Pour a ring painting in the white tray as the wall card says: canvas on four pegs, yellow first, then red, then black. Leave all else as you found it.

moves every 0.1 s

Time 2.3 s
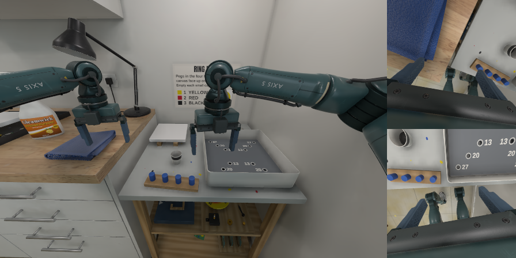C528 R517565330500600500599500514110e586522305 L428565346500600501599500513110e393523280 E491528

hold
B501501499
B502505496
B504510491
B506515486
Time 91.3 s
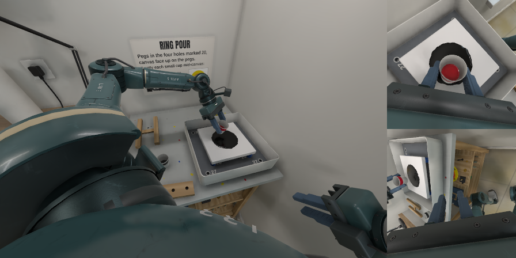C542 R564590275484580558546558433026e596596193 L534599354545584469439504421045e439540348 E547542

L497502504513500513500
L498501503512500513500
L498501502512500513500
L499500502512500512500
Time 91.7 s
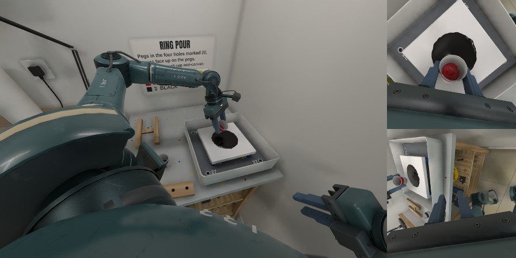C542 R564590275484580558546558433026e596596193 L533600355530594484438507422045e445536349 E547542

L499500502510500510500
L499500501509500510500e516488502
L499500501509500509500
L499500500509500509500
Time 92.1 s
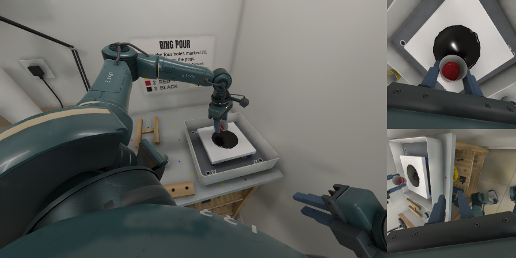C542 R564589275484580558546558433026e597596193 L533599356514599502436510424045e452531350 E547542

L499501500508500509500
L500500500508500509500
L500500500509500509500
L500500500509500509500
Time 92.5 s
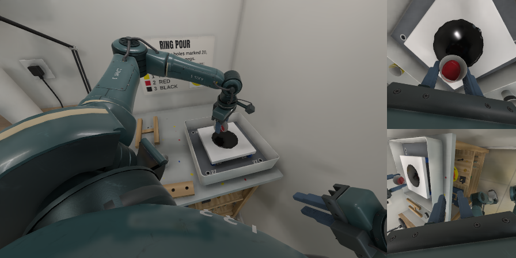C542 R564589275484580558546558433026e597596193 L532600356500599515435512425045e459528351 E547542

L500500500508500509500
L500500501508500509500
L500500500509500509500
L500500500509500510500
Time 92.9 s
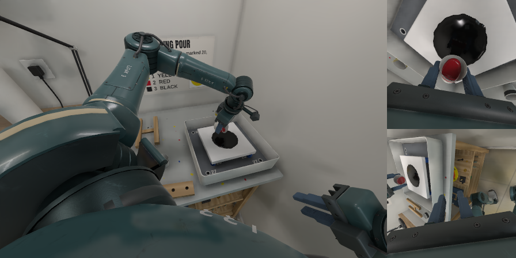C542 R564589275484580558546558433026e597596193 L532600356487595528433513426045e468525350 E547542

L500500499508500509500e524492496
L500500499508500509500
L501500499509501509500
L501500499509500509500
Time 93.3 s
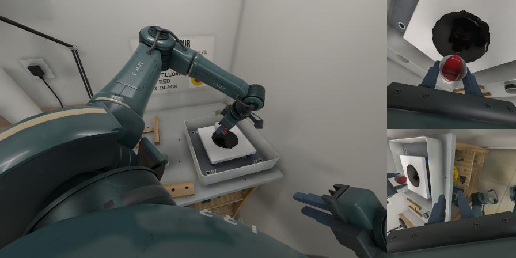C542 R564589275484580558546558433026e597596194 L533599356475588540431513428045e479522348 E547542

L501499499509500509500
L501498500508500509500
L501498499508500509500
L501498499508500509500
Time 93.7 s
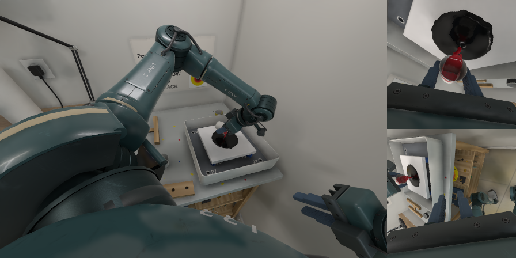C542 R564589275484580558546558433026e597596194 L533599356464578551430513430045e489522345 E547542

L501497499509500509500
L501497498509500509500
L502497498508500509500
L502498499508500508500
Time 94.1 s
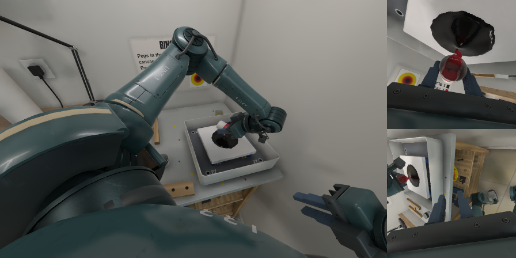C542 R564589275484580558546558433026e597596194 L533598355454565561428513432045e498523341 E547542

L501498499507500507500
L501498499507501507500
L501498499507500508500
L502498498507500507500
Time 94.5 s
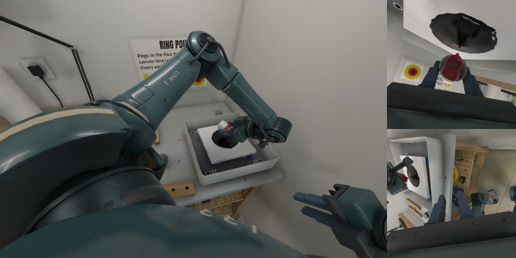C542 R564589275484580558546558433026e597596194 L534597355448552567427513433045e506525338 E547542

L502498498507500507500
L501498499507500507500
L501498499505500506500
L502499499504500504500
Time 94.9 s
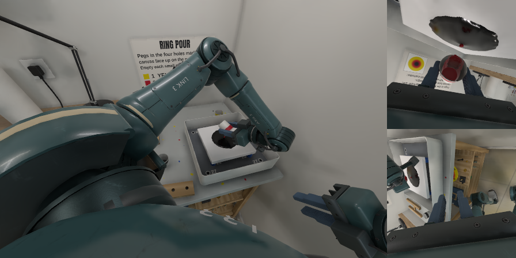C542 R564589275484580558546558433026e597596194 L535596354443540572425512434045e511527334 E547542

L501500499
L500500500501500501500
hold
hold
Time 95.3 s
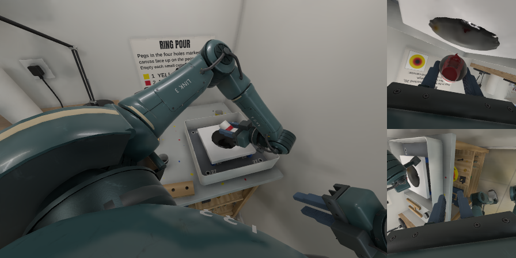C542 R564589275484580558546558433026e597596194 L535596354442537573425512435045e513528333 E547542

hold
hold
hold
hold
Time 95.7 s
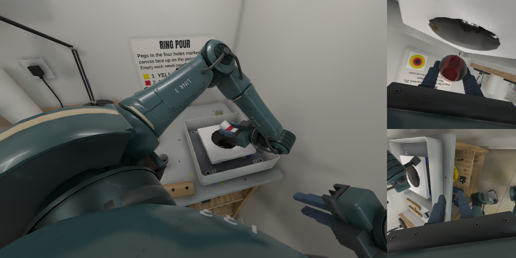C542 R564589275484580558546558433026e597596194 L535596354442537573425512435045e513528333 E547542

hold
hold
hold
hold
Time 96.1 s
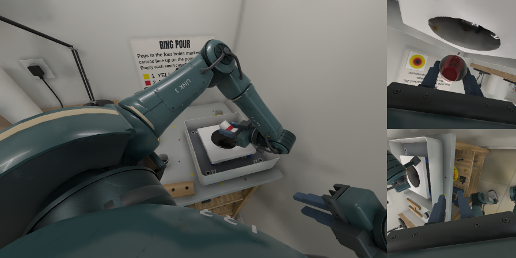C542 R564589275484580558546558433026e597596194 L535596354442537573425512435045e513528333 E547542

hold
hold
hold
hold
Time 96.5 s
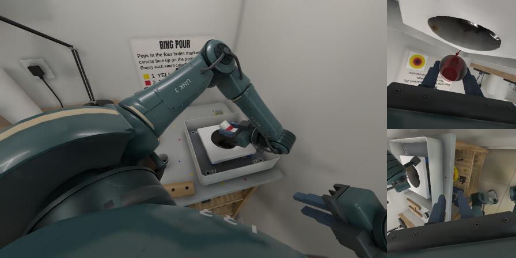C542 R564589275484580558546558433026e597596194 L535596354442537573425512435045e513528333 E547542

hold
hold
hold
hold
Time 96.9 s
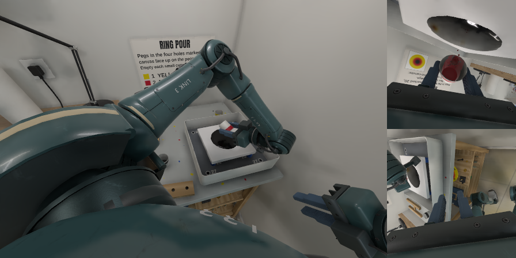C542 R564589275484580558546558433026e597596194 L535596354442537573425512435045e513528333 E547542

hold
hold
hold
hold
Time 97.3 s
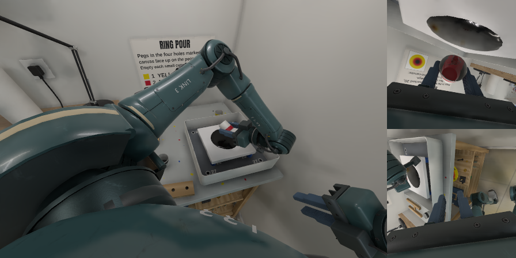C542 R564589275484580558546558433026e597596194 L535596354442537573425512435045e513528333 E547542

hold
hold
hold
hold
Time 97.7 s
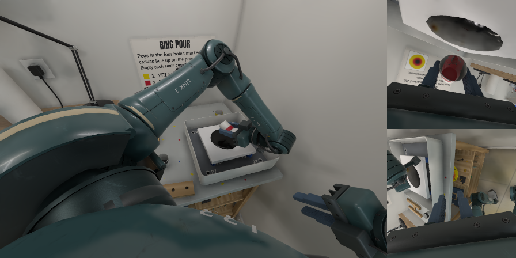C542 R564589275484580558546558433026e597596194 L535596354442537573425512435045e513528333 E547542

hold
hold
hold
hold
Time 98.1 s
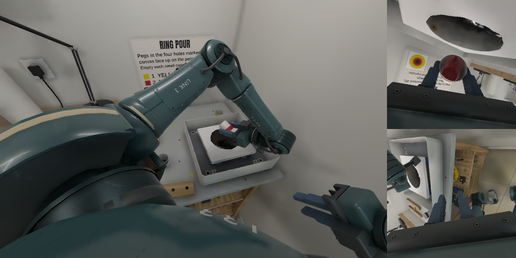C542 R564589275484580558546558433026e597596194 L535596354442537573425512435045e513528333 E547542

hold
hold
hold
hold
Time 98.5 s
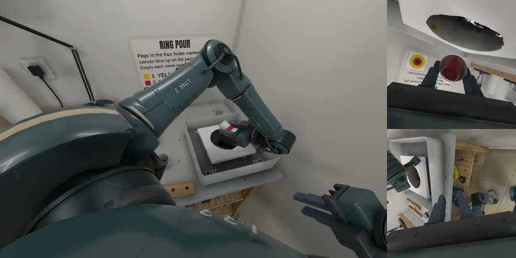C542 R564589275484580558546558433026e597596194 L535596354442537573425512435045e513528333 E547542

hold
hold
hold
hold
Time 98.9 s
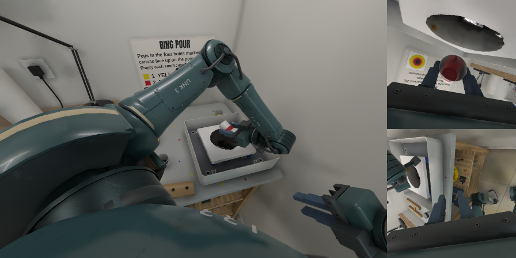C542 R564589275484580558546558433026e597596194 L535596354442537573425512435045e513528333 E547542

hold
hold
hold
hold
